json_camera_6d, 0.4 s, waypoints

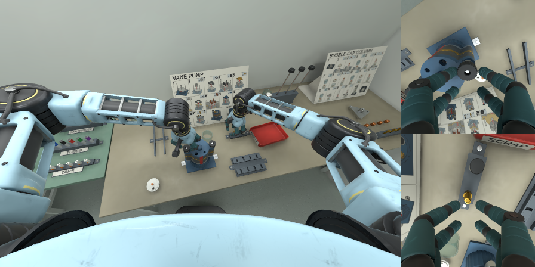R 173 -18 715, 0 54 84, 45 75 -48, 22, tips 18 -19 131, 19 19 131, -19 19 131, -19 -20 131. L -56 43 561, 4 43 90, -97 -21 14, 31, tips 19 24 131, 19 -24 131, -19 -24 131, -19 24 131. Base. Head 0 57. Camera 1446, 0 -54 -84
{"right": {"position": [0.173, -0.018, 0.715], "rotation": [0.891, -0.381, 0.249, 0.455, 0.748, -0.483], "gripper": 0.022, "thumb": [0.018, -0.019, 0.131], "index": [0.019, 0.019, 0.131], "middle": [-0.019, 0.019, 0.131], "ring": [-0.019, -0.020, 0.131]}, "left": {"position": [-0.056, 0.043, 0.561], "rotation": [-0.250, 0.880, -0.404, -0.968, -0.211, 0.139], "gripper": 0.031, "thumb": [0.019, 0.024, 0.131], "index": [0.019, -0.024, 0.131], "middle": [-0.019, -0.024, 0.131], "ring": [-0.019, 0.024, 0.131]}, "base": [0.000, 0.000, 0.000], "head": [-0.001, 0.995]}

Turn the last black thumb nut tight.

{"right": {"position": [0.173, -0.018, 0.715], "rotation": [0.894, -0.377, 0.242, 0.448, 0.751, -0.485], "gripper": 0.022, "thumb": [0.018, -0.019, 0.132], "index": [0.019, 0.019, 0.131], "middle": [-0.019, 0.020, 0.131], "ring": [-0.019, -0.020, 0.131]}, "left": {"position": [-0.047, 0.048, 0.559], "rotation": [-0.746, 0.622, -0.236, -0.657, -0.633, 0.409], "gripper": 0.009, "thumb": [0.019, 0.012, 0.127], "index": [0.019, -0.003, 0.124], "middle": [-0.019, -0.004, 0.124], "ring": [-0.019, 0.004, 0.124]}, "base": [0.000, 0.001, 0.000], "head": [-0.003, 0.996]}
